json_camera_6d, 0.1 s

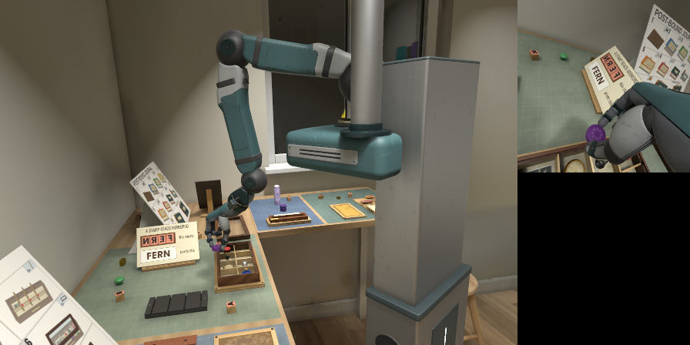R -129 220 958, -7 100 5, -83 -8 55, 16, tips 15 24 124, 15 66 125, 7 43 72. Base. Camera 503, -5 -98 -21
{"arm": {"position": [-0.129, 0.220, 0.958], "rotation": [-0.555, 0.002, -0.832, -0.829, -0.081, 0.553], "gripper": 0.016, "thumb": [0.015, 0.024, 0.124], "index": [0.015, 0.066, 0.125], "middle": [0.007, 0.043, 0.072]}, "base": [0.000, 0.000, 0.000]}

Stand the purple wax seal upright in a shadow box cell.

{"arm": {"position": [-0.082, 0.217, 0.986], "rotation": [-0.637, -0.007, -0.771, -0.767, -0.102, 0.634], "gripper": 0.001, "thumb": [0.015, 0.027, 0.124], "index": [0.015, 0.064, 0.125], "middle": [0.007, 0.043, 0.072]}, "base": [0.000, 0.000, 0.000]}
